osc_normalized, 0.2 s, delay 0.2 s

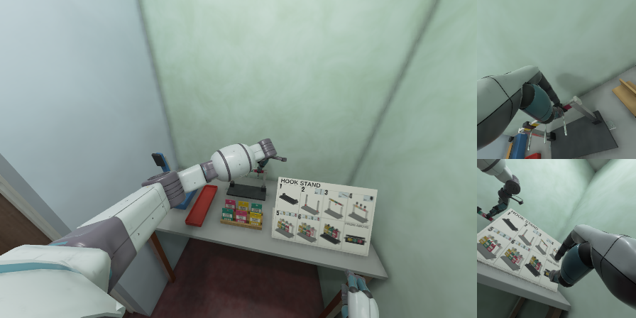R 470 -205 123, 86 -1 -51, 51 -1 86, 15, tips 21 33 153, 23 83 154, 8 54 93. L 893 226 194, 10 20 -97, -95 -27 -16, 0, tips 22 -42 153, 24 -71 155, 9 -55 79. Base. Head 23 32. Camera 120 35 744, 78 33 -53, 39 -92 0

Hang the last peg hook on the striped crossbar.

[0.000, 0.000, 0.000, 0.000, 0.000, 0.000, 0.74, 0.000, 0.000, 0.000, 0.000, 0.000, 0.000, 0.000, 0.000, 0.000, 0.000, 0.000, 0.000, 0.000, 0.000, 0.000, 0.93, -0.001, 0.016, 0.000, -0.004, -0.016, 0.001, 0.000, 0.000, 0.000, 0.000, 0.000, 0.000, 0.000, 0.000]
